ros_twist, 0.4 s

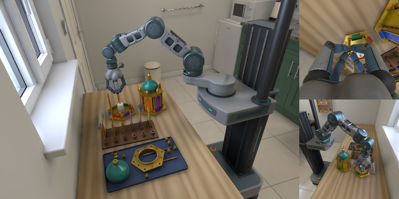R 605 -301 129, 0 0 -100, -2 100 0, 15, tips 0 -17 156, 17 0 157, 0 17 156, -16 0 157. Base. Camera 665 800 730, -20 -82 -54, -96 28 -7

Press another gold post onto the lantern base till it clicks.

twist: {linear: {x: 0.000, y: 0.000, z: 0.035}, angular: {x: 0.00, y: 0.00, z: 0.00}}
gripper: {position: 0.022}
thumb: {thumb_x: 0.000, thumb_y: -0.001, thumb_z: 0.004}
index: {index_x: -0.002, index_y: 0.000, index_z: 0.002}
middle: {middle_x: 0.000, middle_y: 0.000, middle_z: 0.000}
ring: {ring_x: 0.003, ring_y: 0.000, ring_z: 0.002}
cmd_vel: {linear: {x: 0.000, y: 0.000}, angular: {z: 0.000}}
